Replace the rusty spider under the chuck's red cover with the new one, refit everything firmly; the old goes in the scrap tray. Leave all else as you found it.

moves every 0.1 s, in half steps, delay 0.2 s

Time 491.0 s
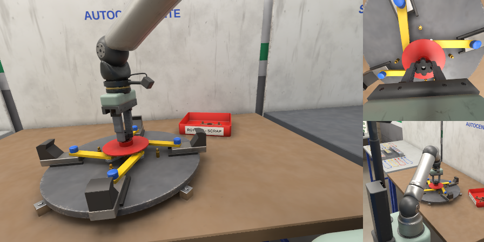C517 R459548368500600500462500407042e527451322

R498500503500614500500
R498500503500614500500
R498500503500614500500
R498500503500612500500
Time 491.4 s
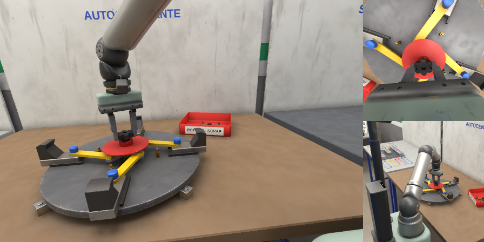C517 R459548368500600500405500470042e523451317

R498500503500612500500
R500500504500614500500
R501500503500614500500
R501500503500614500500
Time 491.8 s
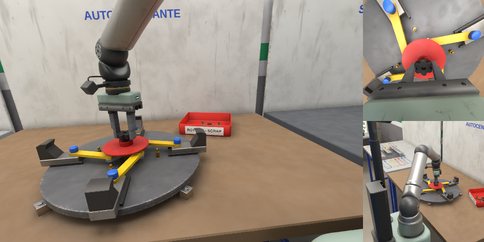C517 R458548368500600500416500554042e518451312

R501500503500614500500
R501500503501614498500
R501500503501614498500
R501500503501612498500
